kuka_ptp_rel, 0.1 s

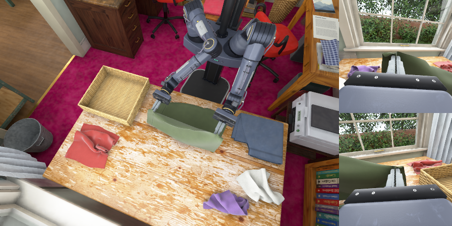R joints -44 104 -68 84 32 -48 41, 725 -107 928, 100 0 -4, 0 -100 0, 3. L joints -6 54 -27 94 -12 -57 8, 720 277 1043, 100 -1 -4, -1 -100 0, 2. Torso joints 566. Base. Camera 1032 231 1837, -33 -24 -91, -51 86 -4

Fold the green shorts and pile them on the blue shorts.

R: GRIP(0.0)
L: GRIP(0.0)
